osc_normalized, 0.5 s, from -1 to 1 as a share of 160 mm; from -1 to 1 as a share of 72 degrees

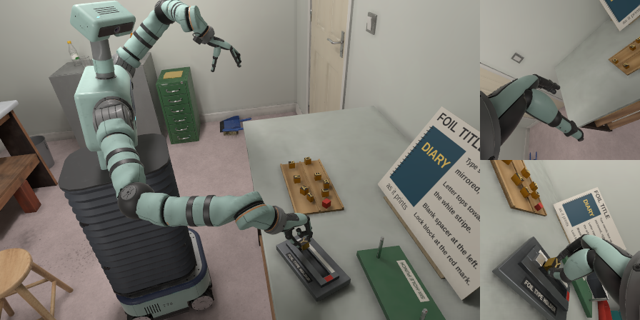R 470 -684 915, 22 -17 -96, 97 17 19, 8, tips 14 26 105, 13 55 105, 6 37 53. L 465 -53 1191, 0 0 -100, -100 0 0, 81, tips 13 10 103, 18 -89 104, 3 -90 105. Base. Camera 219 -1188 1554, 18 81 -56, 95 -28 -10

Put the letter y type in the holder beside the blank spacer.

[-0.013, -0.001, -0.062, 0.000, 0.011, 0.007, 1.00, 0.000, 0.000, 0.000, 0.000, 0.000, 0.000, 0.000, 0.000, 0.000, 0.000, 0.000, 0.000, 0.000, 0.000, 0.000, -1.00, 0.000, 0.000, 0.000, 0.000, 0.000, 0.000, 0.000, 0.000, 0.000, 0.000, 0.000, 0.000]
